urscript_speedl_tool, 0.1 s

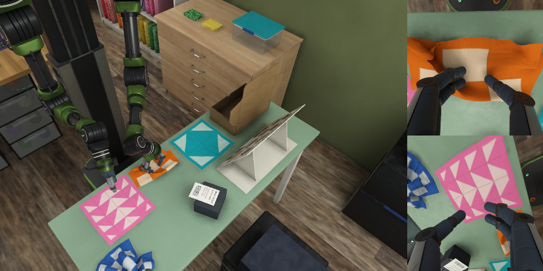R -342 1045 608, 7 99 -15, -41 17 90, 32, tips 0 -25 145, 12 24 147, -12 24 146. L -208 1185 793, 0 100 1, 78 0 62, 31, tips 0 25 146, 12 -24 147, -12 -23 147. Base. Camera 1204, 2 77 64, 100 -2 0

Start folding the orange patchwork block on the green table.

speedl(in_tool([0.000, 0.000, 0.000, 0.00, 0.00, 0.00]), a=5) # right
rq_move(191) # right
set_thumb([0.000, 0.000, 0.000]) # right
set_index([0.000, 0.000, 0.000]) # right
set_middle([0.000, 0.000, 0.000]) # right
speedl(in_tool([-0.002, -0.003, 0.007, 0.00, 0.00, 0.00]), a=5) # left
rq_move(192) # left
set_thumb([0.000, 0.000, 0.000]) # left
set_index([0.000, 0.000, 0.000]) # left
set_middle([0.000, 0.000, 0.000]) # left
set_base([0.000, 0.000, 0.00])
